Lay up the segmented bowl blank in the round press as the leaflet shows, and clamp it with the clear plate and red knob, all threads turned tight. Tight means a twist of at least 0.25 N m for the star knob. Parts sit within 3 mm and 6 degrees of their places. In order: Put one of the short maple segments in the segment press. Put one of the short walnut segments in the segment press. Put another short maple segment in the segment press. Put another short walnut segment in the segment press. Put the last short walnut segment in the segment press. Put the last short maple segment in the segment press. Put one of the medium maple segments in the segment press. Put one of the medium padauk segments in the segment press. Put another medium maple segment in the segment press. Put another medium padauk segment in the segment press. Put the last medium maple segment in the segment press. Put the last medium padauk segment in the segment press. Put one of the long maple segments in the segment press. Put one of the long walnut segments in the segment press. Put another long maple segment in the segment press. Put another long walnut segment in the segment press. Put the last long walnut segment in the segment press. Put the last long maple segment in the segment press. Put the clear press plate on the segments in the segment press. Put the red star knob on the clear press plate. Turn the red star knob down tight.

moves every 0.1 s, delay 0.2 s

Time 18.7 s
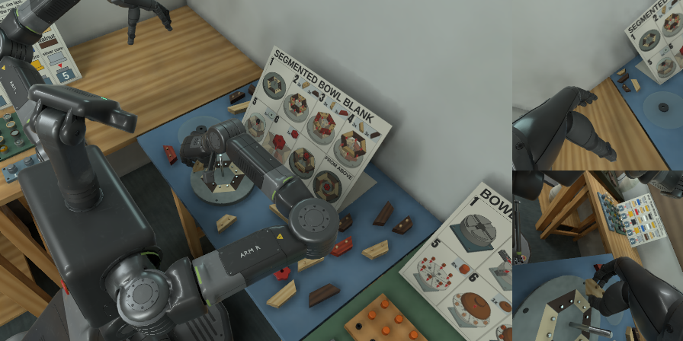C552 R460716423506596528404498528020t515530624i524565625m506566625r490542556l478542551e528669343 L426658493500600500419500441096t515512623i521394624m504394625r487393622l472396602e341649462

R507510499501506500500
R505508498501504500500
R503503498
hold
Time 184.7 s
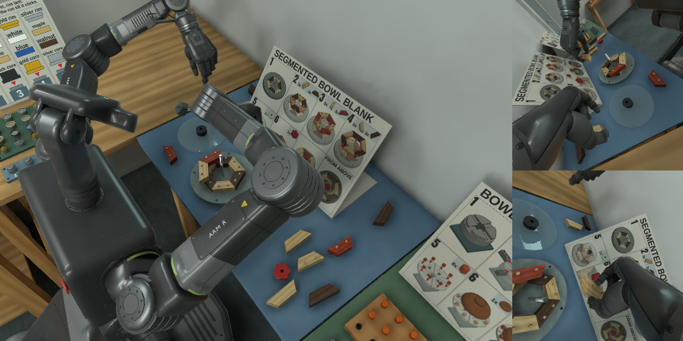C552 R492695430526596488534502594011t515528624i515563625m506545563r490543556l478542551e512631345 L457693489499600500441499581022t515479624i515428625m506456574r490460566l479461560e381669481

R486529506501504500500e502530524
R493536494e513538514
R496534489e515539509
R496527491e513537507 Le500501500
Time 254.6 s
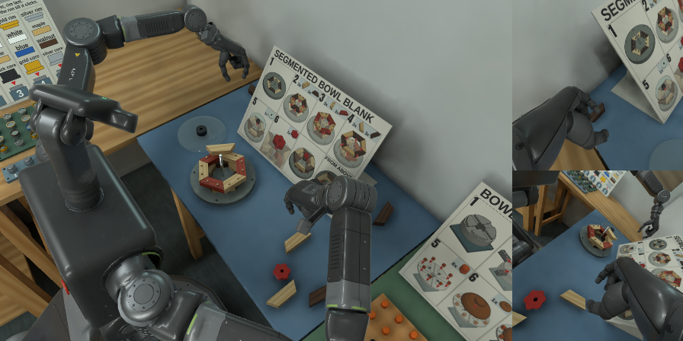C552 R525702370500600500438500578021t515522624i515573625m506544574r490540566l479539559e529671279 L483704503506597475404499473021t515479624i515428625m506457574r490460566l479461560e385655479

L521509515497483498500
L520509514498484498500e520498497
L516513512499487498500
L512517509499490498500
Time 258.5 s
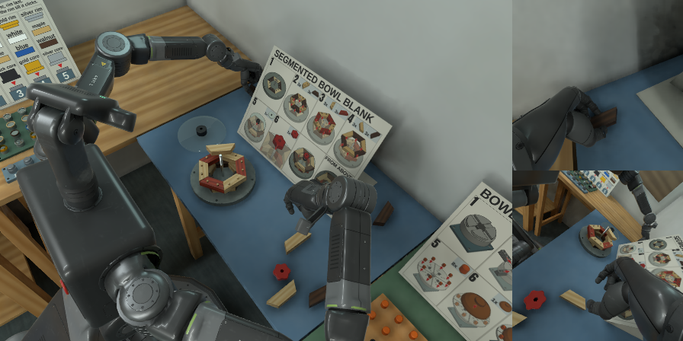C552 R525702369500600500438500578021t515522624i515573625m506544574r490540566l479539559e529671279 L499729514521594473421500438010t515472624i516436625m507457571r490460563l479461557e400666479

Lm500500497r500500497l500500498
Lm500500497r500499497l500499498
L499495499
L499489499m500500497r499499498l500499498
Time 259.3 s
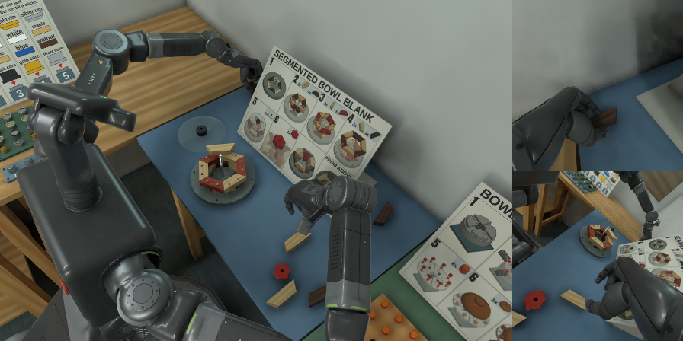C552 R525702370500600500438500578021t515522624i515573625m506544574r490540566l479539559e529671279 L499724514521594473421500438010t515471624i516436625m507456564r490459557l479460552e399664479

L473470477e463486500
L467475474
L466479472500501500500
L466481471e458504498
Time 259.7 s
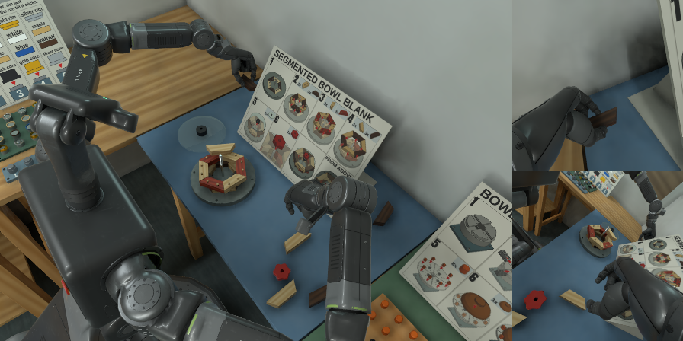C552 R525702369500600500438500578021t515522624i515573625m506544574r490540566l479539559e529671279 L491712507522594474422501438011t515471624i516436625m507455563r490458556l478459551e389657479

L466481470
L467479469
L472482466
L479484462500501500500
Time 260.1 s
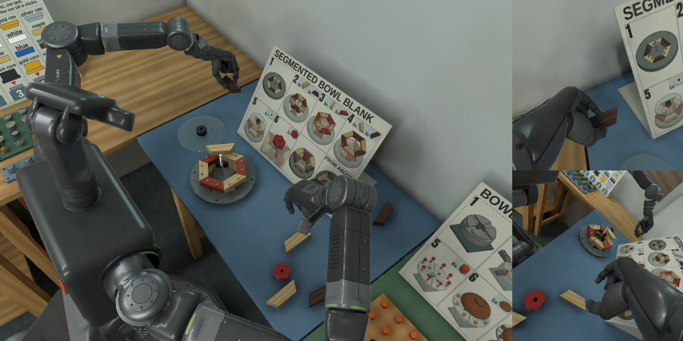C552 R525702370500600500438500578021t515522624i515573625m506544574r490540566l479539559e529670279 L477704494522594474421501438011t515471624i516436625m507455563r490458556l478459551e371657478

L488487457
L499489454
L509492454499501500500e510487500
L516495455
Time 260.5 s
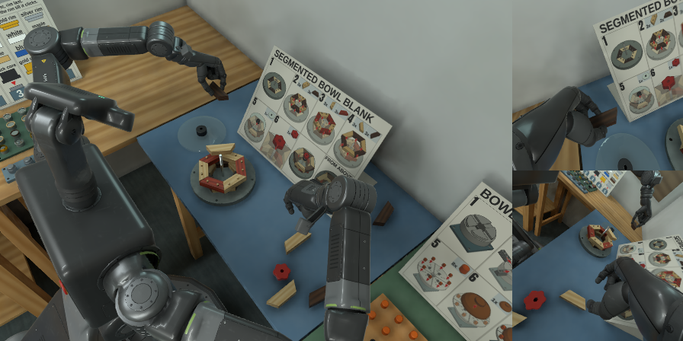C552 R525702370500600500438500578021t515522624i515573625m506544574r490540566l479539559e529671279 L470698478522594474421502439011t515471624i516436625m507455563r490458556l478459551e361659475

L519498456
L520499455500501500500e530479500
L520502456t503486496r500499499
L520505458
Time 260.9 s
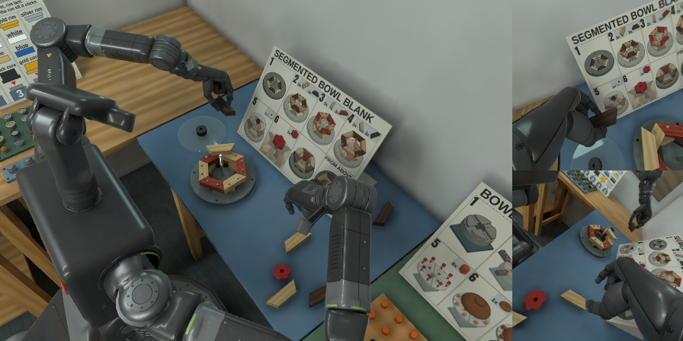C552 R525702369500600500438500578021t515522624i515573625m506544574r490540566l479539559e529671279 L477696460522594473421501439011t515471624i516436625m507455563r490458556l478459551e367653476

L520509459e538483497
L518515462
L515517468
L510519474
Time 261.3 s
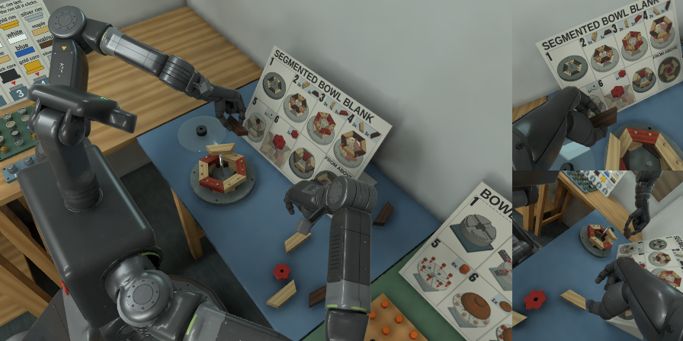C552 R525702369500600500438500578021t515522624i515573625m506544574r490540566l479539559e529671279 L486700443522594474420501440011t516471624i516436625m507455563r490457556l478459551e382645475

L504518482
L499517489
L496513494
L495509498e502502501
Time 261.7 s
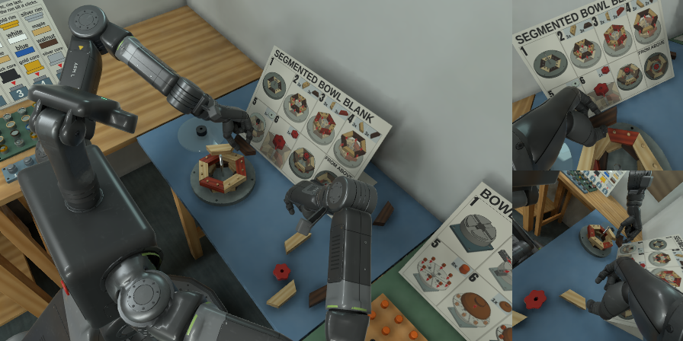C552 R525702369500600500438500578021t515522624i515573625m506544574r490540566l479539559e529671279 L490708433522594473420501440011t516471624i516436625m507455563r490457556l478459551e395644474

L496505500
hold
hold
hold
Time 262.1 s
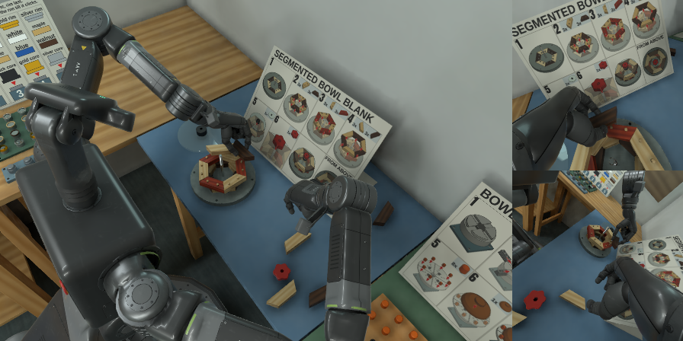C552 R525701369500600501438500578021t515522624i515573625m506544574r490540566l479539559e529670279 L489711432522594473420502440011t516471624i516436625m507455563r490457556l478459551e397645475

Lt500486496
hold
hold
L498500499500501500500
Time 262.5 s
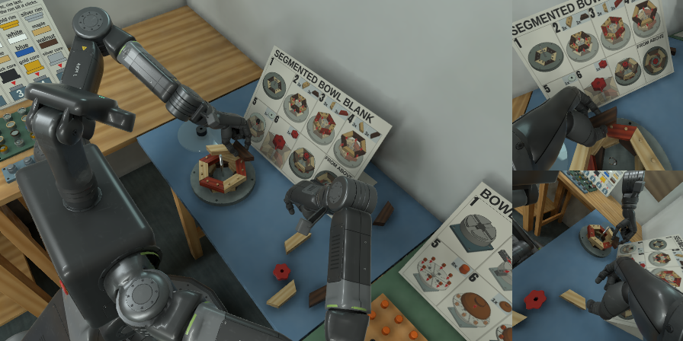C552 R525702369500600500438500578021t515522624i515573625m506544574r490540566l479539559e529671279 L489712432522594473420501440010t516471624i516436625m507455563r490457556l478459551e397646475

L498501498
L498501498501502500500
L498501499
L497502499501502500500
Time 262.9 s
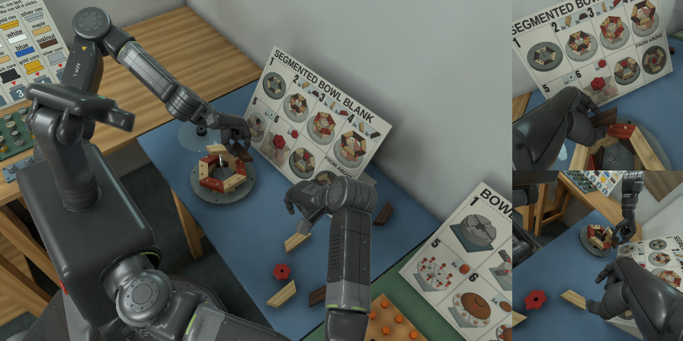C552 R525702369500600500438500578021t515522624i515573625m506544574r490540566l479539559e529671279 L488712431522594473420501441010t515471624i516436625m507455563r490457556l478459551e396646475

L497503499
hold
L499501500
L499501500
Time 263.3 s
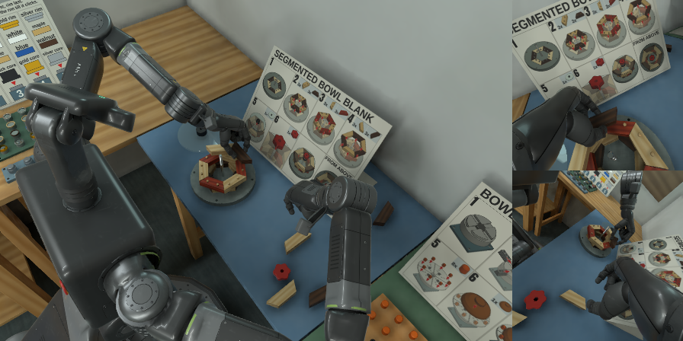C552 R525702369500600500438500578021t515522624i515573625m506544574r490540566l479539559e529671279 L488714431521594474418502443010t515471624i516436625m507455563r490457556l478459551e396646475

L499502499
L499502499
L499502500
L499502500
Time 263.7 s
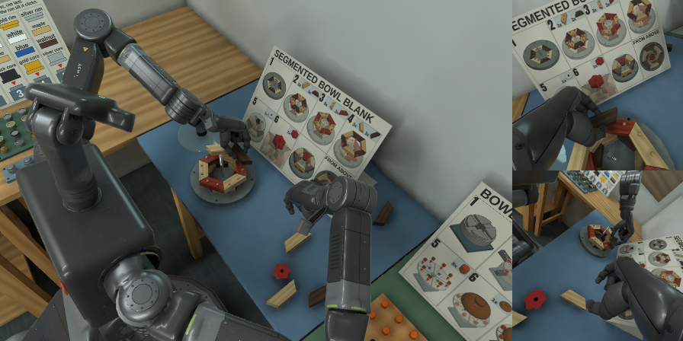C552 R525702369500600500438500578021t515522624i515573625m506544574r490540566l479539559e529671279 L488714431521594474418502443010t515471624i516436625m507455563r490457556l478459551e397647476

L499502500
L499501500
L499501500
hold
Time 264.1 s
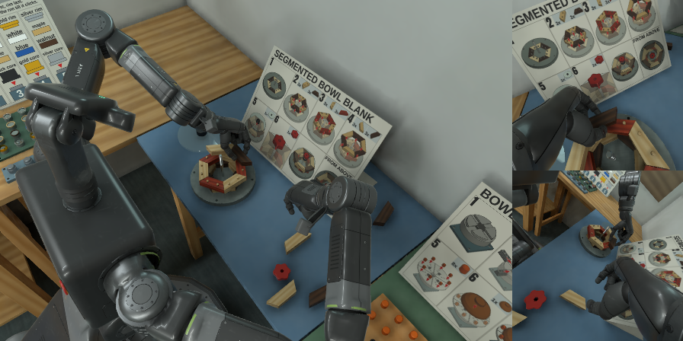C552 R525702369500600500438500578021t515522624i515573625m506544574r490540566l479539559e529671279 L488716431521594474418502443010t515471624i516436625m507455563r490457556l478459551e397648476

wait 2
L499501500
L498502499
L498503500
hold
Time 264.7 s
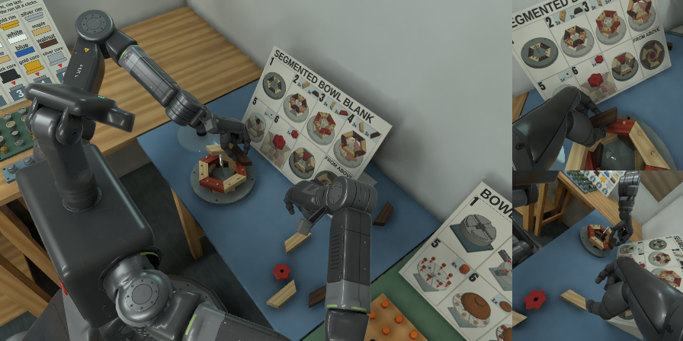C552 R525702369500600500438500578021t515522624i515573625m506544574r490540566l479539559e529671279 L488716431521594474418502443010t515471624i516436625m507455563r490457556l478459551e397648476

L499503500
hold
hold
L499499500500500500500
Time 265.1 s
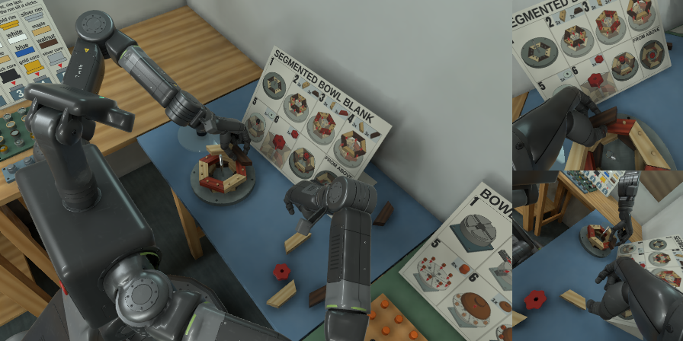C552 R525702369500600500438500578021t515522624i515573625m506544574r490540566l479539559e529671279 L488716431521594474418502443010t516471624i516435625m507455563r490457556l478459551e397648476

hold
hold
hold
L499499500
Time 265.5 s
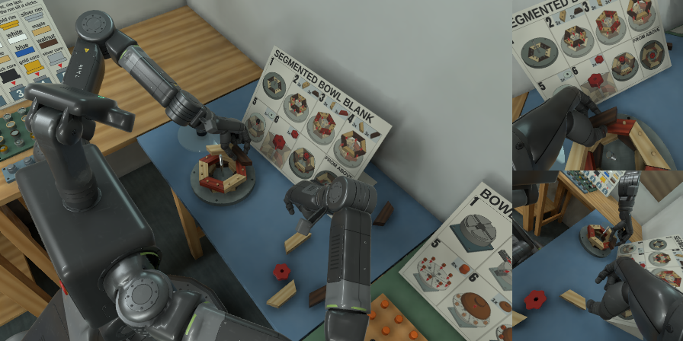C552 R525702369500600500438500578021t515522624i515573625m506544574r490540566l479539559e529671279 L488716431521594474418502443010t516471624i516436625m507455563r490457556l478459551e397648476

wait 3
Lt501487497
Lt501494498i501507498
Lt500500499i500499500
Lt500501500
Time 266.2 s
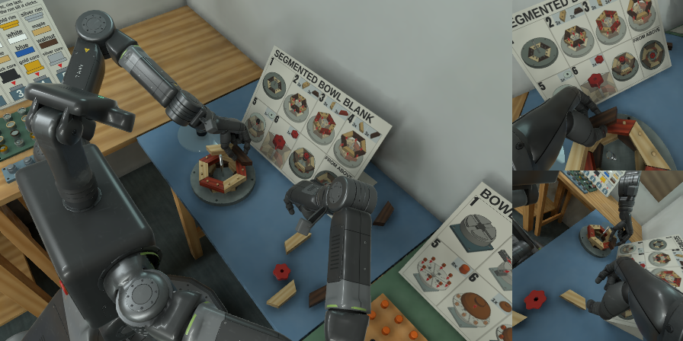C552 R525702369500600500438500578021t515522624i515573625m506544574r490540566l479539559e529671279 L488716431521594474418502443010t515471624i516436625m507455563r490457556l478459551e397648476

Lt500501500i500498500
Lt500502500i500498500
Lt500503500i500497500
Li500497500
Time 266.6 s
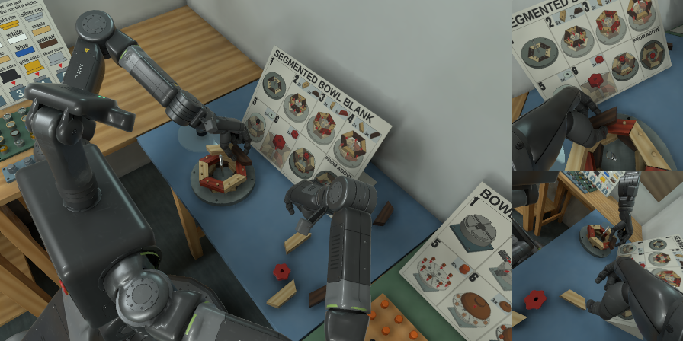C552 R525702369500600500438500578021t515522624i515573625m506544574r490540566l479539559e529671279 L488716431521594474418502443014t515473624i516434625m507455563r490457556l478459551e397648476

Lm500500501r500500501l500500501
Li500498500m500501505r500501503l500501503
Lt500501500m500500506r500503505l501503504
Lm500500506r500502506l501502505
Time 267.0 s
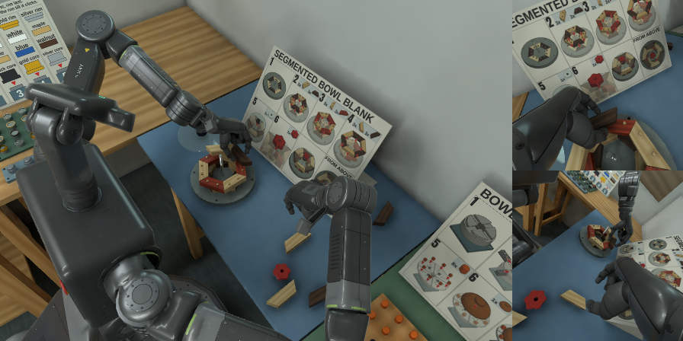C552 R525702369500600500438500578021t515522624i515573625m506544574r490540566l479539559e529671279 L488716431521594474418502443018t515476624i516431625m507455563r490457556l478459551e397648476

Lt500501501i499499500m500500506l500501503
Lt500502501i499499500l500500502
R499501500 L498499499r500500502l500500502
R500504500 L498500498t500501500i500499500m499500501r500500502
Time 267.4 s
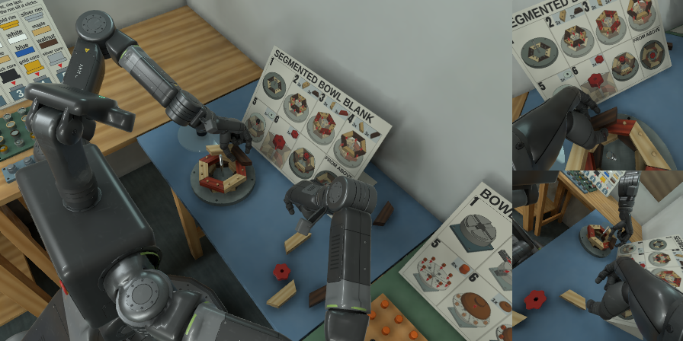C552 R525702369500600500438500578021t515522624i515573625m506544574r490540566l479539559e529671279 L488716431521594474418502443019t515477624i516429625m507456570r490460562l479461556e397648476

R499510499 L498497498r500500502l501500502
R499515499 L498492499m500500501r500500502
R498520499 L500484500l500500501
R498524499 L501477502
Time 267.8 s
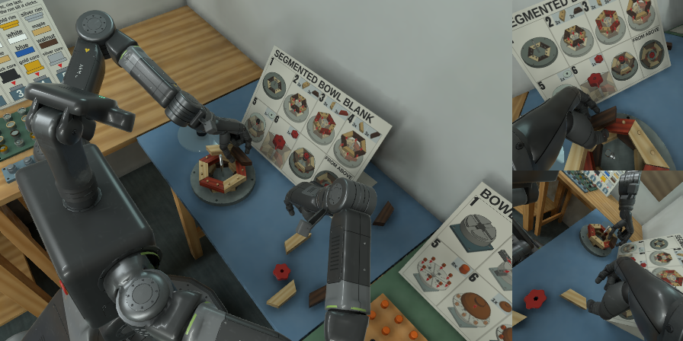C552 R525704369500600500438500578021t515522624i515573625m506544574r490540566l479539559e529672278 L487716431521594474418502443021t515479625i515428625m506456574r490460564l479461558e397648476

R499523500 L505470505500501500500
R500521500 L510464509e494482493
R499517500 L508468514501505501500
R499514500 L500476518502511502500
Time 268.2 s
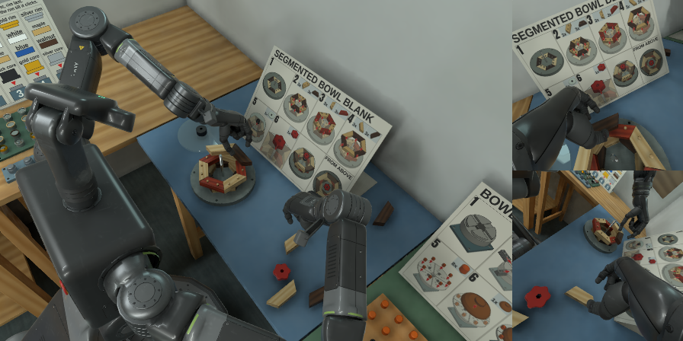C552 R525714369500600500438500578021t515522624i515573625m506544574r490540566l479539559e528675277 L488707432521594474418502443021t515479624i515427625m506456574r490460566l479461559e395645475

R499510500 L492485521502515501500
R499506501 L488492521503516501500
R499503500 L487496520503516501500
L487497518503516501500
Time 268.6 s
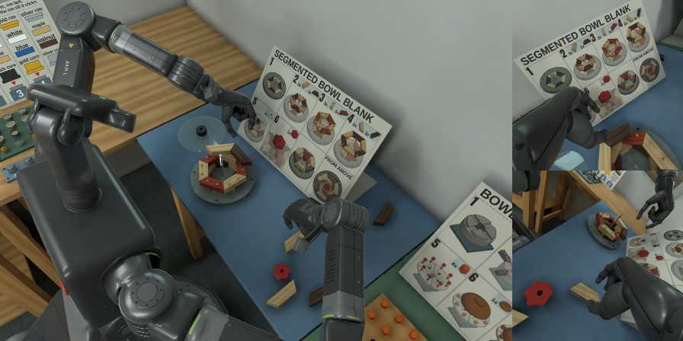C552 R526720369500600500438500578021t515522624i515573625m506544574r490540566l479539559e528678277 L489697439516595473411502454021t515479624i515427625m506456574r490460566l479461559e388642474

L487498518504516501500
L488499519504516501500e488510503
R499499500 L488498519504516501500
L488498519504516501500
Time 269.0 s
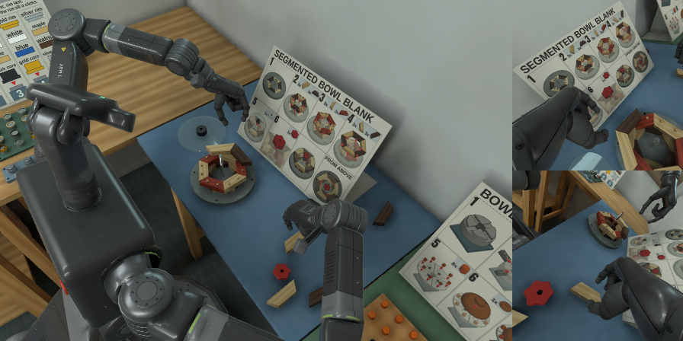C552 R525721369500600500438500578021t515522624i515573625m506544574r490540566l479539559e528678277 L484696447508596475403502476021t515479624i515427625m506456574r490460566l479461559e380648476

L487499519504517501500
L488497519503517500500
L487497519503516500500
L487497519504516500500
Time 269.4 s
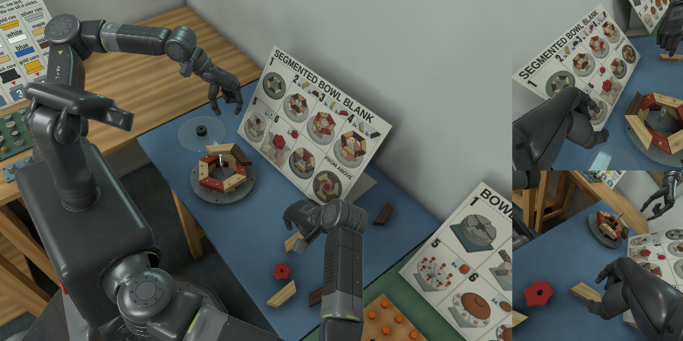C552 R525722369500600500438500578021t515522624i515573625m506544574r490540566l479539559e528678277 L479696455501598479400501499021t515479624i515427625m506456574r490460566l479461559e377652477

L487497518504516500500
L487497518504516499500
L487497518504516499500
L488497519504516499500e501500500
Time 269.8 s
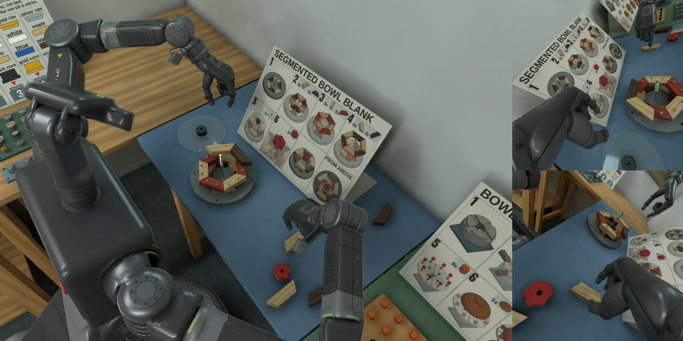C552 R525721369500600500438500578021t515522624i515573625m506544574r490540566l479539559e528677277 L474695462497599483402501519021t515479624i515427625m506456574r490460566l479461559e375656478

L489497519503516499500
L489497518503516499500
L488497517503516499500
L487498518504516499500
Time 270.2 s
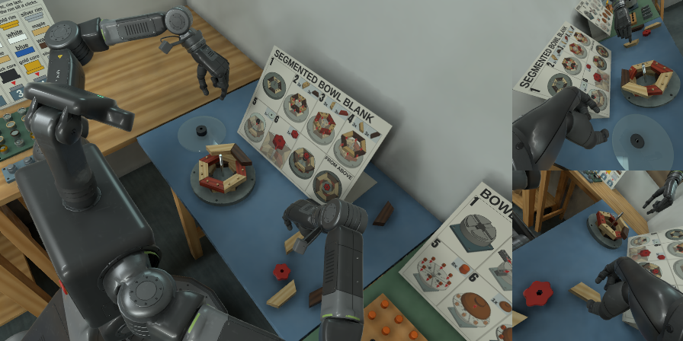C552 R525721369500600500438500578021t515522624i515573625m506544574r490540566l479539559e528678277 L468694472496599490410501544021t515479624i515427625m506456574r490460566l479461559e374657478

L487498518503516498500
L487498517503515498500
L488498516503514498500
L490497514502512499500
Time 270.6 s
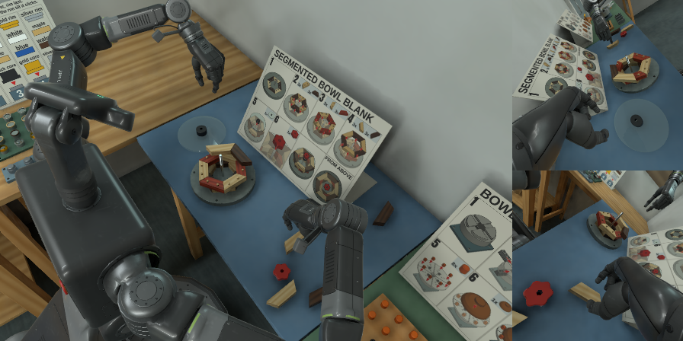C552 R525721369500600500438500578021t515522624i515573625m506544574r490540566l479539559e528678277 L464693479496600495421500562021t515479624i515427625m507456574r490460566l479461559e376658479

L492498511502510499500
L494499508502508499500
L495499506501506499500
L496498504501504500500
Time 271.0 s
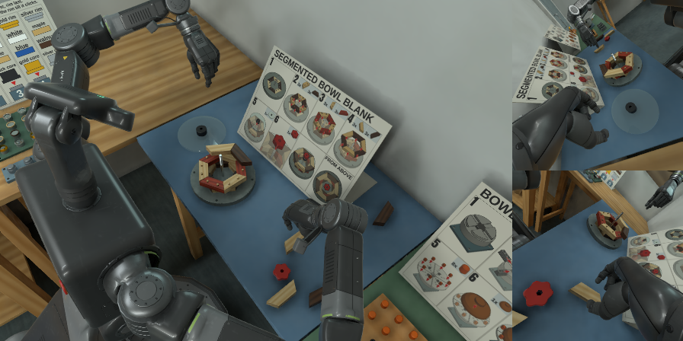C552 R525721369500600500438500578021t515522624i515573625m506544574r490540566l479539559e528678277 L459693486498600499436500577021t515479624i515427625m507456574r490460566l479461559e377659479

L497498503501503500500
Le501496499
hold
hold
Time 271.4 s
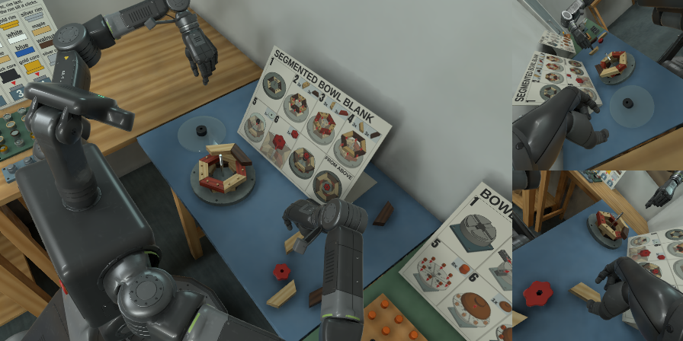C552 R525721369500600500438500578021t515522624i515573625m506544574r490540566l479539559e528678277 L458693489499600501441499581021t515479624i515427625m506456574r490460566l479461559e378659479

hold
hold
hold
L500499498
hold
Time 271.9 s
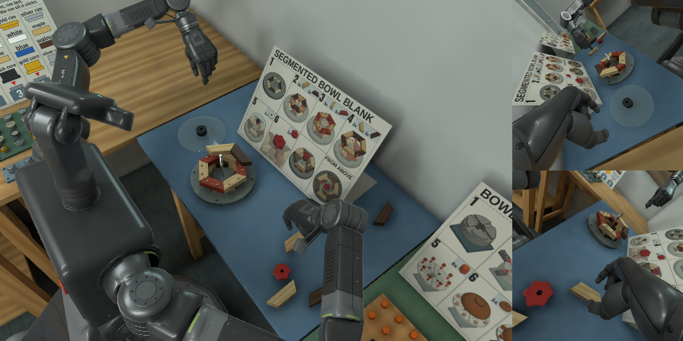C552 R525721369500600500438500578021t515522624i515573625m506544574r490540566l479539559e528677277 L458693489499600501442499581021t515479624i515427625m507456574r490460566l479461559e378658479

hold
hold
R500502499
R500506500
R500510500
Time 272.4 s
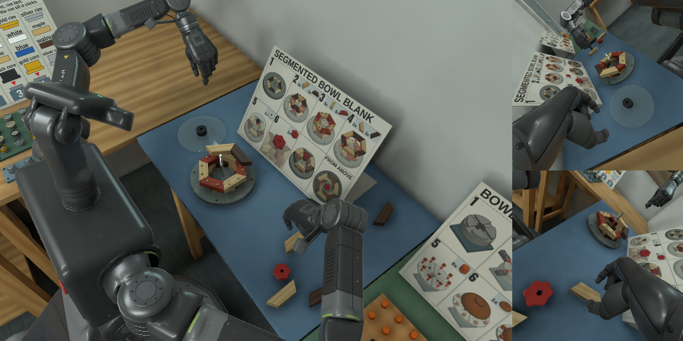C552 R525721369500600500438500578021t515522624i515573625m506544574r490540566l479539559e528677277 L458693488499600501442499581021t515479624i515427625m506456574r490460566l479461559e378658479

R499512500
R499511499
R499509499
R500506499
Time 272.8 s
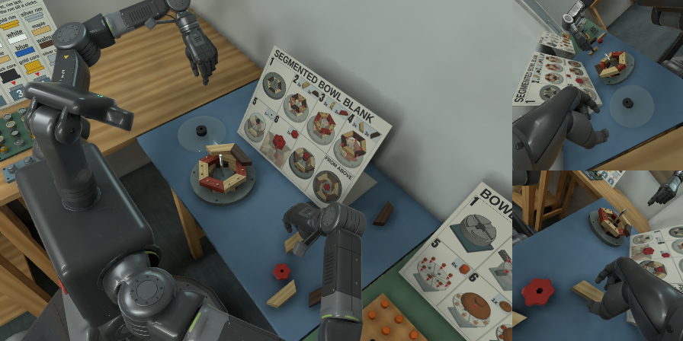C552 R526725370500600500438500578021t515522624i515573625m506544574r490540566l479539559e528679277 L458693488499600501442499581021t515479624i515427625m507456574r490460566l479461559e378658479

R500504499
hold
R499500499
hold
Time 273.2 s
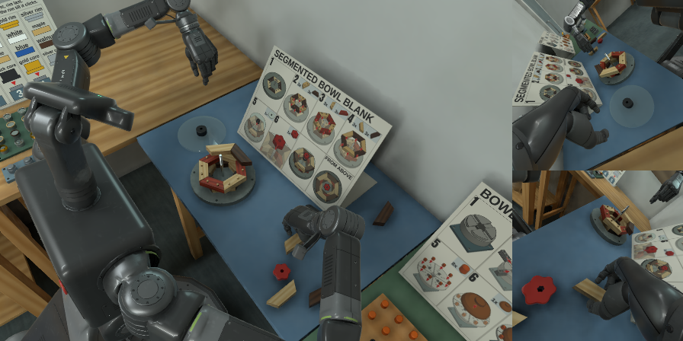C552 R526729370500600500438500578021t515522624i515573625m506544574r490540566l479539559e528680277 L458693488499600501442499581021t515479624i515427625m506456574r490460566l479461559e378658479

hold
hold
hold
R500499499
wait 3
Rt500505500i499495500
hold
Rt500505500i500495500
Rt500504500i500494500
Rt500504500i500494500
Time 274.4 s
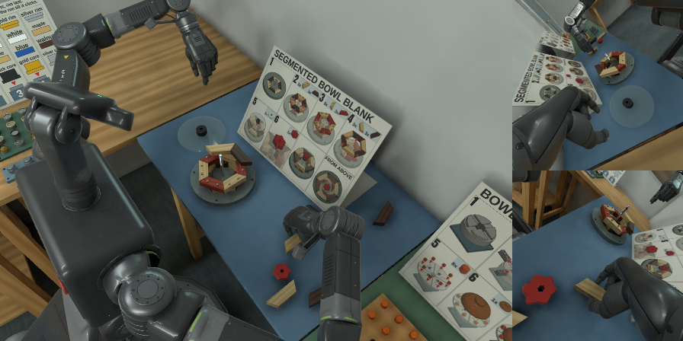C552 R526729370500600500438500578016t515525624i515569626m506544574r490540566l479539559e528680277 L458693488499600501442499581021t515479624i515427625m506456574r490460566l479461559e378658479

Rt500504500i500499500
Rt501505499i501494498m500500499r500500499
Rt501511497i502488496m500500497r500500497l500500498
Rt502515495i503483494l501500497
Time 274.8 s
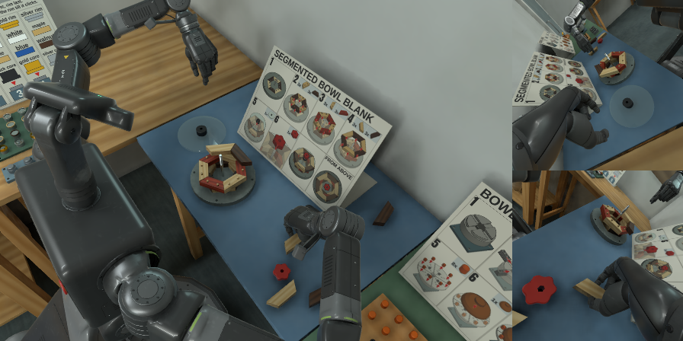C552 R526729370500600500438500578012t515528625i515566626m506544574r490540566l479539559e528680277 L458693488499600501442499581021t515479624i515427625m507456574r490460566l479461559e378658479

Rt501515495i502485495m500500497r500500497
Rt501516495i502485495m500500497r500500497l501501498
R500495499i502485496m500500497r500500497l500500498
R500490499m500500497r500500497l500500498
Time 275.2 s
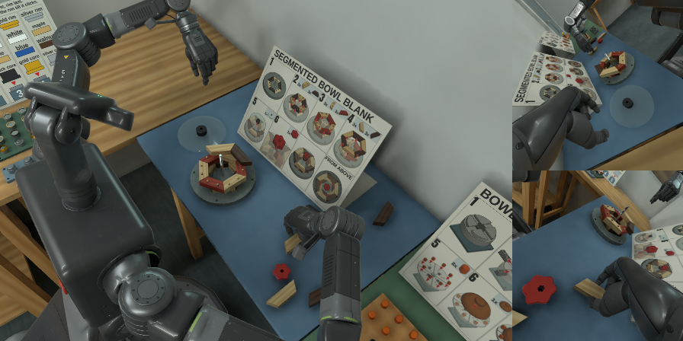C552 R526729370500600500438500578010t515528624i515564625m507544571r490540563l479539556e528680277 L458693488499600501442499581021t515479624i515427625m506456574r490460566l479461559e378658479

R499482500
R498475501m500500497r500501497l500501498e502489502
R494470507500498500500
R488470515500494500500m500500497r500501498l500501498
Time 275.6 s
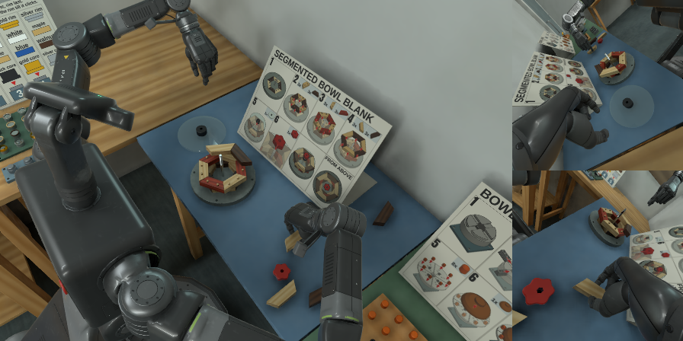C552 R526724370500600500438500578010t515529624i515564625m507544568r490540559l479540554e528679277 L458693488499600501442499581021t515479624i515427625m506456574r490460566l479461559e378658479

R482473524500491500500
R478477528499490500500m500501498r500501499l500501499
R476480531499489500500
R475483532500488499500e508490541
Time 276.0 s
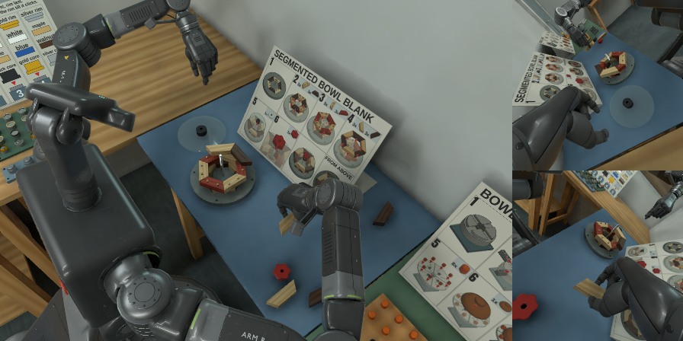C552 R520712377500600500431500572010t515529624i515564625m507544564r490541557l479541552e531675284 L458693488499600501442499581021t515479624i515427625m506456574r490460566l479461559e378659479

R475485532501488499500m500500499r499501499l500500499 L499499499
R476486531500489500500
R476489532500490500500
R476493534501490500500e500494545
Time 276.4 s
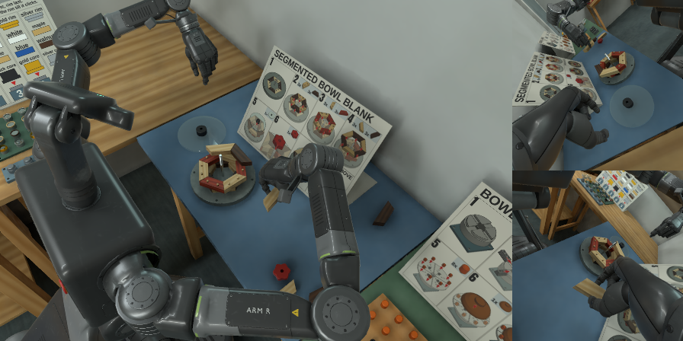C552 R510706391501600500420501560011t515529624i515564625m507545563r490542556l478542551e534671301 L458693489499600501442499581021t515479624i515427625m506456574r490460566l479461559e378658479

R476498534501490499500
R476502532500491499500
R478505527500493500500
R481510521500495500500
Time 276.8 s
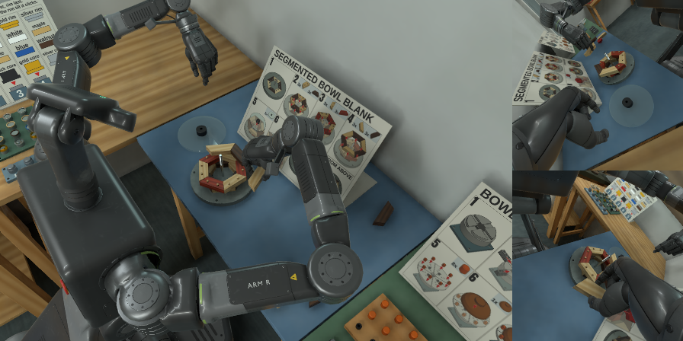C552 R500704405502600500412502547011t515529624i515564625m507545563r489543556l478542551e534669320 L458693489499600501442499581021t515479624i515427625m507456574r490460566l479461559e378659479

R486512514501497500500e495504518
R491513507
R495512503
R497509500
